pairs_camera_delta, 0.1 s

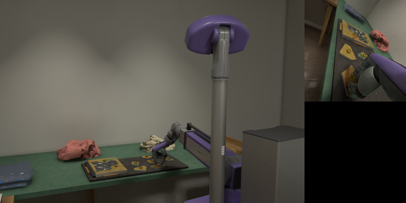R 37 356 1751, 1 99 11, -98 -1 20, 7, tips 15 29 122, 15 66 123, 6 37 87, -9 31 78, -18 32 70. Base. Camera 601, 0 -99 -12

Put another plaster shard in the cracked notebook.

position x=+0 y=+6 z=+1 grip=-4 thumb thumb_x=+0 thumb_y=+4 thumb_z=+0 index index_x=+1 index_y=-5 index_z=-1 middle middle_x=+0 middle_y=-1 middle_z=-1 ring ring_x=+0 ring_y=+0 ring_z=-1 little little_x=+0 little_y=+0 little_z=+1 | base forward=+0 left=+0 turn_left=+0.0
